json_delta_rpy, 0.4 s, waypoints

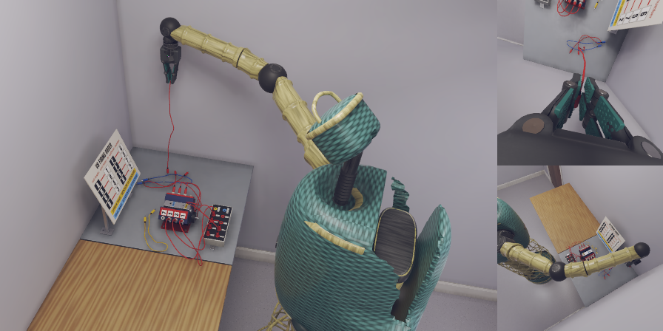R 910 -616 539, 2 0 -100, 98 20 2, 9. Base. Camera 56 934 1534, 21 -73 -65, -94 -34 8

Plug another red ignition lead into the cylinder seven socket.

{"arm": {"position": {"x": 0.0, "y": 0.0, "z": 0.1}, "grip": 0.00}}
